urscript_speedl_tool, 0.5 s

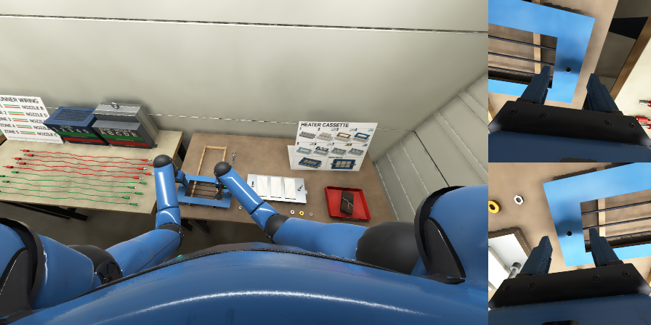R -90 827 341, 0 100 0, -99 0 12, 63. L -354 826 376, 0 100 0, -99 0 12, 62. Base. Camera 893, 0 85 53, 100 0 0

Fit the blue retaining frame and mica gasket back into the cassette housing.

speedl(in_tool([-0.004, -0.002, 0.060, 0.00, 0.00, 0.02]), a=5) # right
rq_move(85) # right
speedl(in_tool([0.002, -0.006, 0.063, 0.00, 0.00, 0.00]), a=5) # left
rq_move(87) # left
set_base([0.000, 0.000, 0.000])
